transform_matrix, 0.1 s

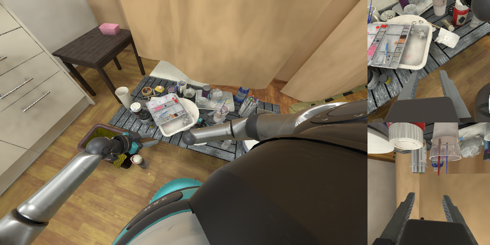R 330 -374 218, 27 -94 -21, 96 26 8, 50. L 359 -13 223, 22 -66 -72, -96 -27 -5, 38. Head -27 57. Camera 72 -31 748, 48 -24 -84, -45 -89 0
right matrix: 0.017 0.962 0.273 0.330 0.225 0.263 -0.938 -0.374 -0.974 0.078 -0.212 0.218; gripper: 0.050
left matrix: 0.163 -0.963 0.217 0.359 -0.706 -0.267 -0.656 -0.013 0.689 -0.046 -0.723 0.223; gripper: 0.038
head: -0.468 1.001

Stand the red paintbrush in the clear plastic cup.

done
